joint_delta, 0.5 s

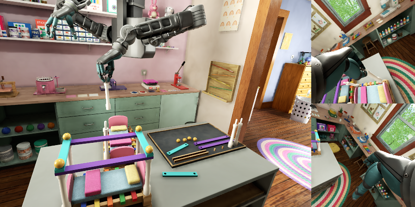R joints 112 15 -91 92 -105 86 -102, 544 49 517, 0 0 -100, 100 0 0, 96, tips 15 -12 123, 21 106 124, 4 106 125, -13 107 122. L joints -38 111 28 120 82 -38 28, 505 302 340, -2 1 -100, -92 38 2, 0, tips 15 -39 124, 16 -58 125, 7 -44 65, -10 -42 58. Torso joints 605. Base. Camera 1006 909 507, -79 -51 -34, -56 82 6

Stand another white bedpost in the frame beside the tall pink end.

R500500500500500500500500 L342566507468322623653500t501497499i500503499m500500500r500500500 B500500500
